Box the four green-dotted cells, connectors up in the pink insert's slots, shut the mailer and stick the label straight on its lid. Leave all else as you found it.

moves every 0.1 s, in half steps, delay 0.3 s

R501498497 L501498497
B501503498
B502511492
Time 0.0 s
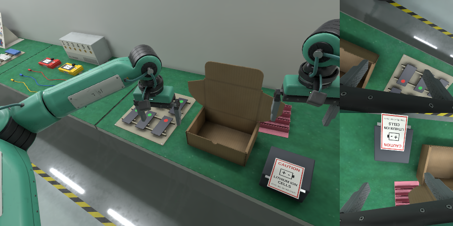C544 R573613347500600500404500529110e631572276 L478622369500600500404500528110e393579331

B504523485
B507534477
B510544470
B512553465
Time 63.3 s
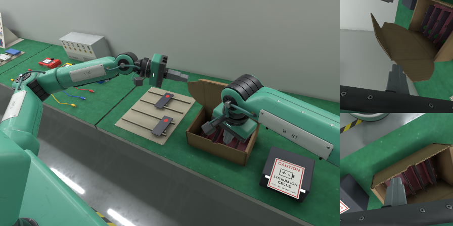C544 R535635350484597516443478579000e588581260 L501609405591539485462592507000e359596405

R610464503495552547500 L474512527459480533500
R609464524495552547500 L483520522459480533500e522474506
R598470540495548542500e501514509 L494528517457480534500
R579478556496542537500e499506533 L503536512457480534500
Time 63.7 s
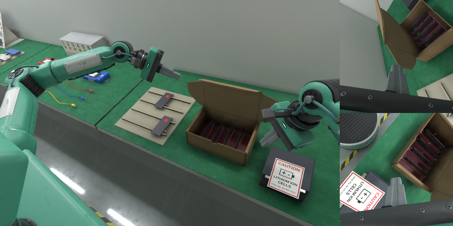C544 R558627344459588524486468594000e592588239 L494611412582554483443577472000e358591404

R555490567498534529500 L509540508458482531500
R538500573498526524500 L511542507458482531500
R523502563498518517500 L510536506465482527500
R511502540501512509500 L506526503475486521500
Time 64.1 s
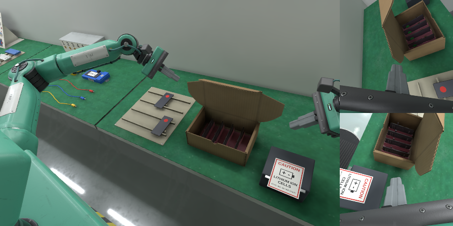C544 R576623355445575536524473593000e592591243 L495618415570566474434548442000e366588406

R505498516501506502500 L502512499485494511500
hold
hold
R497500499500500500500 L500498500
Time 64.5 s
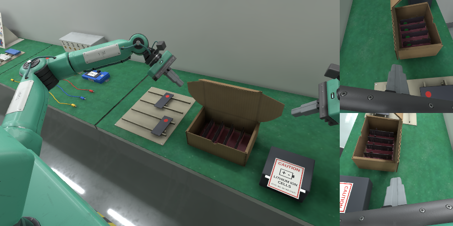C544 R580624365442570541535476591000e591593251 L497624417563571467434524429000e372588408

hold
R494498501 L502498496
R489498504 L508498493498500501500
R481498507498500501500 L514498487
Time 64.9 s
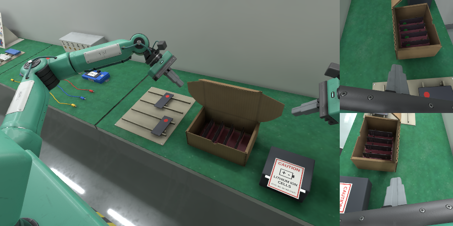C544 R580624365442571541535476591000e591593251 L497624416562570466434524429000e373588408

R477500509 L517498485
R475500505498500501500 L515498482
R476500498 L506498478
R477498488 L498498473
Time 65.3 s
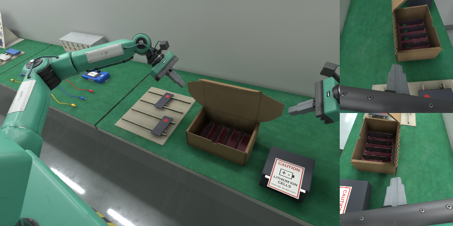C544 R576624366442571540535477591000e591593253 L499624415562571466434523428000e375588409

R470498480 L493500465500502500500
R464498477 L496500458
R456500479 L500500452
R452500484e502496487 L505500449e504488500
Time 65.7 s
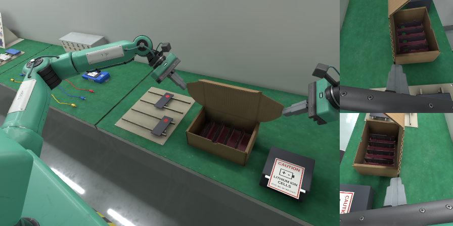C544 R572624364442571540536478591000e591593250 L499624410562571466434523428000e374587408

R448500486 L508502447498500501500e507486500
R445502493 L515502447e515492503
R446502499 L521502453500500500500
R453500507 L526502462
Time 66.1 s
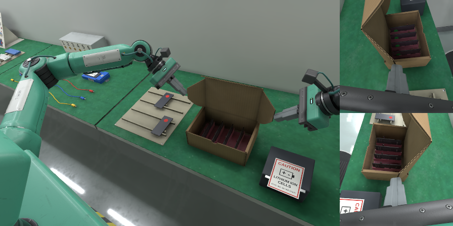C544 R561624360442571540535478591000e592592246 L500624399561571465434522428000e374585408

R462500510 L526500469
R473498509 L518500480
R486498504 L508498491
R502498496 L495498503
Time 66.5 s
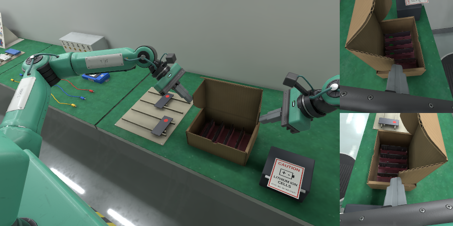C544 R553624362442571540535478591000e592592247 L505625392562571465434523429000e378584409

R521498488 L479498515
R542498485 L467498531
R559498486 L463496547
R567498496500500500540 L467496559500500500540
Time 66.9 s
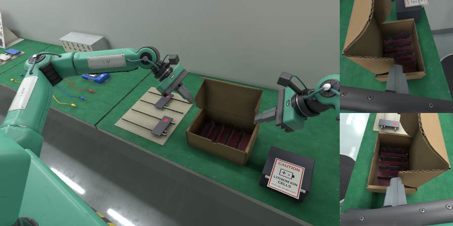C544 R554624362442571540535478591000e592592247 L505625392562571465434523429000e378584409

R569496506502498499540 L476496562502502499540
R558496520505494497540 L491498561505506497540e505504501
R537498532510488494540e494498541 L512498549510512494540
R524498537513484490522e491496549 L525494539514516492524
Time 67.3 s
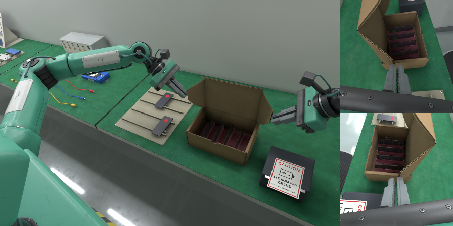C544 R568624361441571540535477591027e592593246 L498624404562571465433523429025e372587408

R519496540515484489500 L529496534516518491500
R515494538513484490500 L527496531516516491500
R513494534513486490500 L522496526514514492500
R508496521508490493500 L515496517509508495500
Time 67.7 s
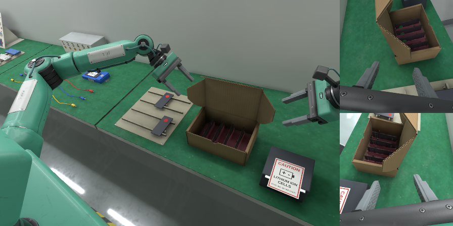C544 R574624368441570540524468592068e590593255 L502624414561571465428533439067e378588409

R502498508 L506496506503504498500
R500498500502500499500
hold
hold
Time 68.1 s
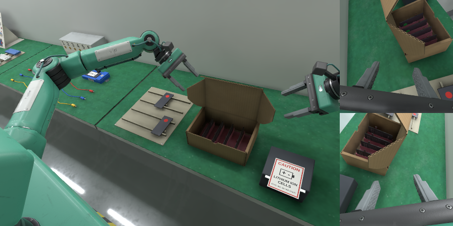C544 R577623374441571539515462591068e589593261 L506624418562571465425539447067e382589410

hold
hold
L497498499
R497498499
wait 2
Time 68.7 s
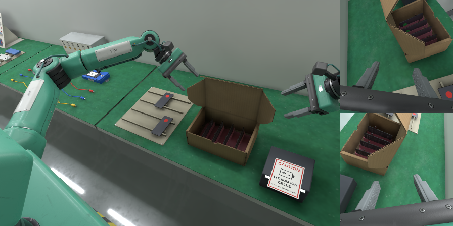C544 R576623374442571540515461591068e589594261 L506624418562571465425539447067e382589410

hold
R493500500498500501500 L502498492
R482500501497500502500 L507500484498498501500
R470502501495498503500 L513502474496498505500
R465502500495498503500 L515502466496498505500
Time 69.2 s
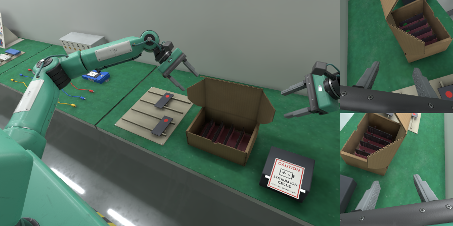C544 R576623374442571540515461591068e589594261 L505624418562571465425539447067e382589410

R460500495 L514500460
R457498490 L511498459e507494500
R456496488502500499500 L510496457501500497500e507490500
R457496493 L514494460502500496500
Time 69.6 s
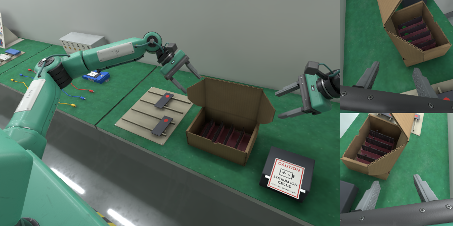C544 R570624374440571537515465592068e589594262 L508625412560571464425536445067e385589410

R460496498502500499500 L517496462
R461494504 L522496466502500499500
R465494507503500498500 L522496471502500499500
R468496505505500497500 L518496476503500498500
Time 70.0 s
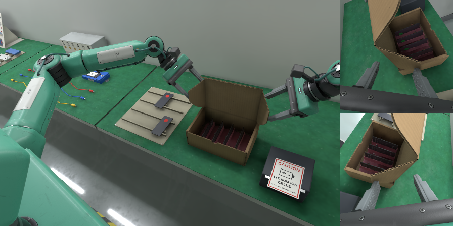C544 R561624373440571537515464592068e589593260 L511624404561571465425537445067e386586410

R470498497510500494500 L510498473512500493500
R475502489521500488500 L500502472521500488500
R478508478533500481500 L490510471530500480500
R477514469541500476500 L484516468539500475500
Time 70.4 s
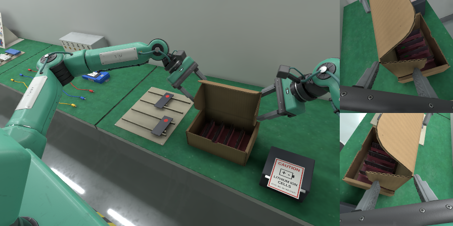C544 R555623374442571539514461591068e589593259 L516624399562571467426540446068e388585410

R479518468541500476500 L482518469540500474500
R482520473540498477500 L484518472539500475500e469486495
R484524477538498478500 L486524476538500478500
R486522480536500479500e501514451 L488524479536500479500e492502498
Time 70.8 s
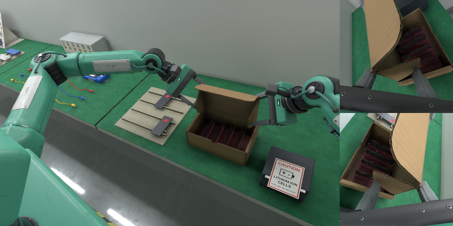C544 R550626370452567557507438579068e592596245 L514627393572567483433562459068e380583409

R487518482531500482500 L490520483532500479500e483546503
R493512483524500486500 L492518486527500482500
R507506484516500491500 L495520496521500488500
R519492482508502498484 L501514502514500492500
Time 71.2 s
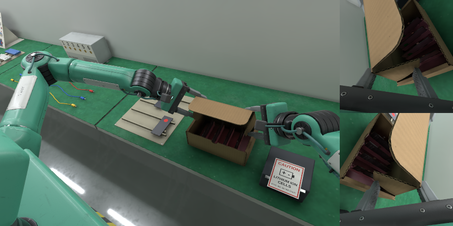C544 R547631365462557573495420559068e592599234 L511631388582557500445581478068e376585409

R528470468499508505500 L502512503509500495500
R526442457491516512500e497470455 L502508503
R509414451483528522500e496452458 Le504504500
R489400453479536528500e495446471
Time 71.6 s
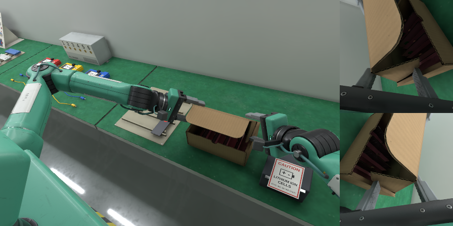C544 R550631361466551579491415551052e592600227 L510635387587549507452587489067e374594409

R471406466479536528500
R459424485482530524500
R438458513487520517500
R420486537492512509500
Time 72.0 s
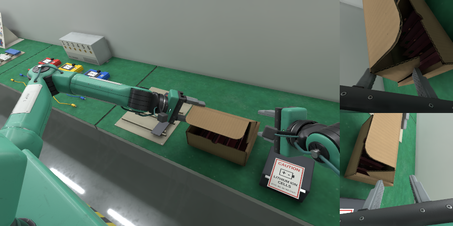C544 R550613351474556579517422560052e591590220 L511635387587548507453588491067e374594409

R412500551495510507500e502474598
R413504553497508506500e495472602
R429502541496506505500
R449500527498504504500
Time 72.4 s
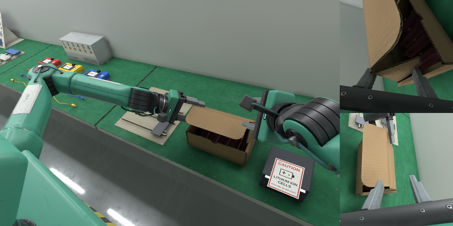C544 R537606355479560577534430563052e592583235 L511635387587548507453588491067e374594409

R473498513
hold
hold
hold
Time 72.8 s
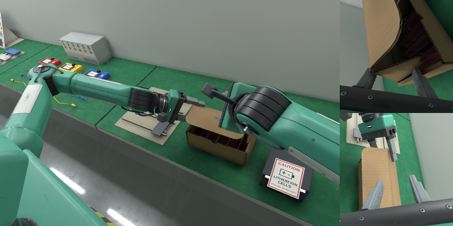C544 R523606364480561577539433563052e590580248 L511635387587548507453588491067e375594409

R497510495
R496524493
R496538493
R496546493498500501500
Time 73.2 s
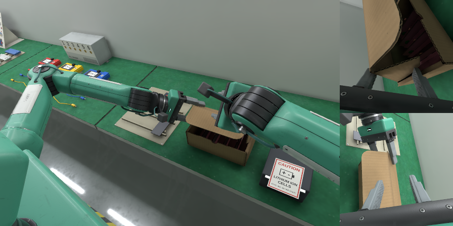C544 R523606364480561577539433563052e590580248 L511635387587548507453588491067e374594409

R498548497
R501544502e502518503
R504544507
R505540509
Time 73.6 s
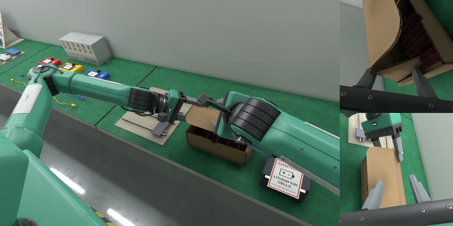C544 R522615363480561576539433564052e591586248 L511635387587548507453588491067e374594409

R507534512
R510524517
R509520516
R506520510
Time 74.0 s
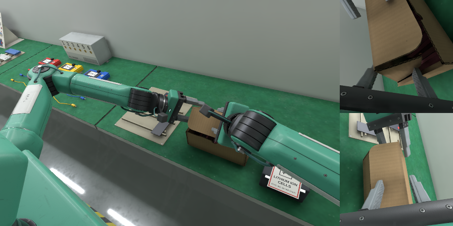C544 R523624364479561576539434564052e591590249 L510635387587548507453588491066e374594409

R503520505 L496500505
R503518501 L489494509
R501518497 L470482520
R499516498 L453470530500500500460
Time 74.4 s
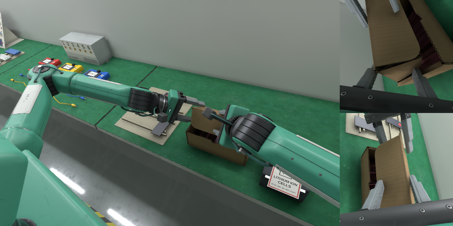C544 R525628367479561576539434564052e591592251 L510635387587548507453588491067e374594409

R498516497 L452454528500500500460
R498518497 L464444521500500500460
R500522496 L483454510500500500468e482464489
R500524496498500501500 L497474502
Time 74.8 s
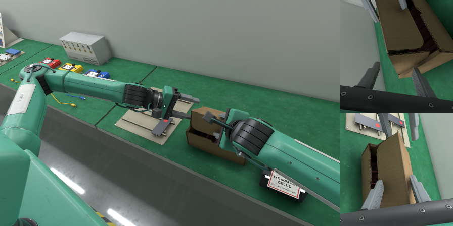C544 R525632367479561576539433564053e591595251 L503631392587548507452587490042e364589406

R499520494490500506500e500494507 L500490500e502492499
R499514494479502512500e498480513 L500496500e503498501
R497508495472502516500e497474515
R499508494467500519500
